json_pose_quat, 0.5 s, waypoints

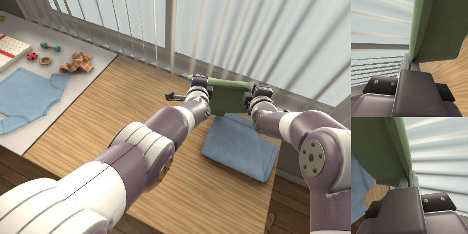R 730 2 304, 89 25 -38, 36 10 93, 8. L 678 192 303, 89 24 -39, -37 -10 -92, 8. Base. Camera 154 78 847, 52 19 -83, 41 -91 5
{"right": {"position": [0.730, 0.002, 0.304], "rotation": [0.338, 0.503, 0.660, 0.443], "gripper": 0.008}, "left": {"position": [0.678, 0.192, 0.303], "rotation": [0.440, -0.662, 0.505, -0.336], "gripper": 0.008}, "base": [0.000, 0.000, 0.000]}

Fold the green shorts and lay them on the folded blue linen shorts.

{"right": {"position": [0.735, -0.011, 0.307], "rotation": [0.348, 0.509, 0.652, 0.442], "gripper": 0.004}, "left": {"position": [0.688, 0.180, 0.305], "rotation": [0.438, -0.653, 0.512, -0.347], "gripper": 0.005}}
